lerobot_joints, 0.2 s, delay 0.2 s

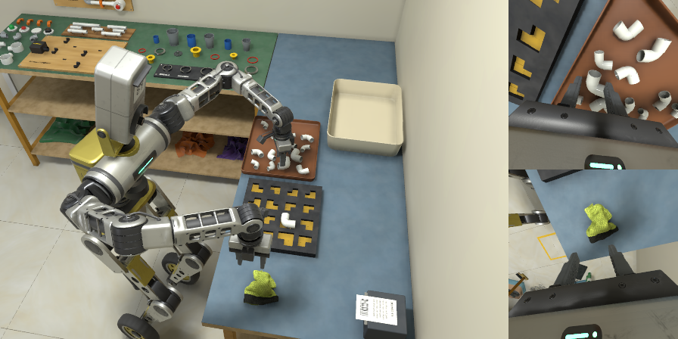R joints 118 17 -119 69 -58 83 -62, 533 -109 184, 0 0 -100, 97 26 0, 55. L joints 108 78 -115 102 -88 82 -120, 398 416 62, 0 -1 -100, -60 80 -1, 42. Torso joints 360. Base. Camera 855 -704 1292, -31 61 -73, 90 44 -2
{"right_j1.pos": 117.6, "right_j2.pos": 17.0, "right_j3.pos": -118.9, "right_j4.pos": 68.7, "right_j5.pos": -57.9, "right_j6.pos": 82.6, "right_j7.pos": -62.2, "right_grip.pos": 50, "left_j1.pos": 108.0, "left_j2.pos": 78.3, "left_j3.pos": -114.8, "left_j4.pos": 102.3, "left_j5.pos": -87.7, "left_j6.pos": 82.0, "left_j7.pos": -120.1, "left_grip.pos": 38, "t1.pos": 359.5, "forward.pos": 0.0, "left.pos": 0.0, "turn_left.pos": 0.0}

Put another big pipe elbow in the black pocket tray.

{"right_j1.pos": 117.6, "right_j2.pos": 17.0, "right_j3.pos": -118.9, "right_j4.pos": 68.7, "right_j5.pos": -57.9, "right_j6.pos": 82.6, "right_j7.pos": -62.2, "right_grip.pos": 50, "left_j1.pos": 107.4, "left_j2.pos": 78.0, "left_j3.pos": -115.0, "left_j4.pos": 102.0, "left_j5.pos": -87.9, "left_j6.pos": 81.4, "left_j7.pos": -120.2, "left_grip.pos": 38, "t1.pos": 359.5, "forward.pos": 0.0, "left.pos": 0.0, "turn_left.pos": 0.0}
